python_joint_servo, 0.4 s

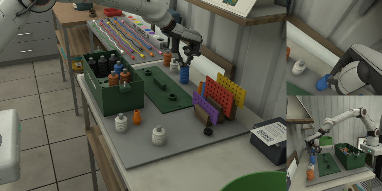R joints -15 42 69 -28 31 19, 868 196 114, 13 0 -99, 99 4 13, 1, tips 22 48 176, 23 79 178, 9 61 101, -14 57 90, -30 56 81. Torso joints 458. Base. Camera 321 -763 612, 30 80 -52, 94 -35 0
arm.servo_j([-0.256, 0.734, 1.196, -0.484, 0.547, 0.329])
arm.gripper.move(0.001)
arm.move_thumb(0.022, 0.048, 0.176)
arm.move_index(0.023, 0.079, 0.178)
arm.move_middle(0.009, 0.061, 0.101)
arm.move_ring(-0.014, 0.057, 0.090)
arm.move_little(-0.030, 0.056, 0.081)
torso.move(0.458)
base.move(0.000, 0.000, 0.000)

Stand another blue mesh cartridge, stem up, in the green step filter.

arm.servo_j([-0.268, 0.674, 1.232, -0.513, 0.574, 0.350])
arm.gripper.move(0.000)
arm.move_thumb(0.023, 0.060, 0.173)
arm.move_index(0.025, 0.069, 0.174)
arm.move_middle(0.009, 0.061, 0.094)
arm.move_ring(-0.014, 0.058, 0.083)
arm.move_little(-0.030, 0.058, 0.075)
